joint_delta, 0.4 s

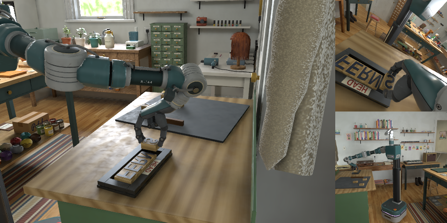R joints 64 59 -67 52 102 -115 -135, 444 -460 59, -11 -3 -99, -66 75 5, 45, tips 15 16 124, 24 76 126, 6 76 125, -10 43 56, -22 42 51. Torso joints 736. Base. Camera 189 -1167 429, 38 86 -35, 91 -41 -1

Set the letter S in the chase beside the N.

R512490464483504506499485t501518497i499491499m500491498r500500500l501499501 B500500500
